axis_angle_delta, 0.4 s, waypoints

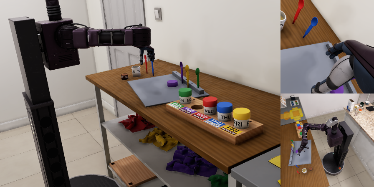R 507 -37 141, 0 -1 -100, 95 30 -1, 72, tips 13 -3 104, 20 82 105, 5 82 105, -9 34 55, -18 33 50. Base. Camera -276 -1503 549, 42 84 -34, 88 -47 -9

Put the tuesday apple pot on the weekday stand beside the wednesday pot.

position: 2.4 15.3 -0.4; rotation: 0.06 -0.02 1.00 11.7; gripper: 7.2; thumb: 0.0 0.1 0.0; middle: 0.0 0.0 0.0; little: 0.0 0.0 0.0
base: 0.0 0.0 0.0
